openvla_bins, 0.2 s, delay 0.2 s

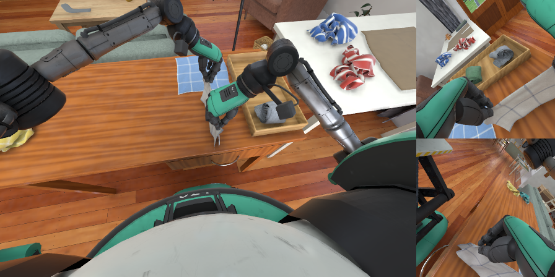R 34 -42 422, -2 41 91, -98 16 -9, 0, tips 15 40 125, 22 51 126, 3 50 126, -13 47 122, -28 49 109. L 6 -219 505, -2 42 91, -98 15 -9, 0, tips 16 -38 125, 22 -50 126, 3 -47 125, -12 -47 122, -28 -49 109. Base. Head -10 58. Camera 1272, 2 -42 -91

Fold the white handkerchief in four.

121 128 126 128 132 126 0 128 128 128 128 128 128 128 128 128 128 128 128 128 128 128 119 128 125 128 132 126 0 128 128 128 128 128 128 128 128 128 128 128 128 128 128 128 128 128 128 128 128
